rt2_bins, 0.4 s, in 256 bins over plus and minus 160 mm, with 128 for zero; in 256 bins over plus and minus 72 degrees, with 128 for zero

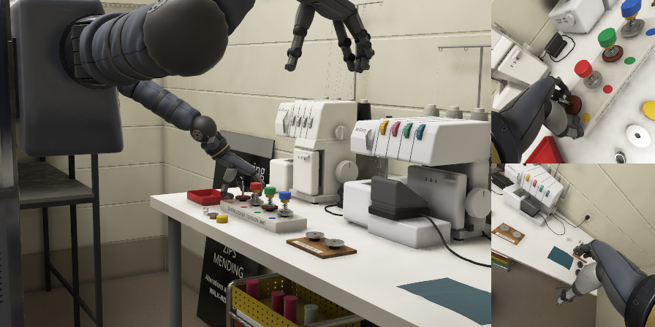R 380 -362 1138, 0 0 -100, 100 0 0, 96, tips 15 -12 123, 21 106 124, 4 106 125, -13 107 122, -28 104 102. L 554 322 771, 0 0 -100, -95 30 0, 29, tips 16 -16 107, 16 -78 108, 6 -44 74, -10 -40 66, -21 -39 60. Base. Camera -169 -1252 1134, 42 90 -15, 91 -42 1

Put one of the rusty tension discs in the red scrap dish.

0 128 128 128 128 128 128 0 128 128 128 128 128 128 128 128 128 128 128 128 128 128 128 128 128 127 128 128 128 190 129 124 128 129 132 128 128 128 128 128 128 128 128 128 128 128 128 128
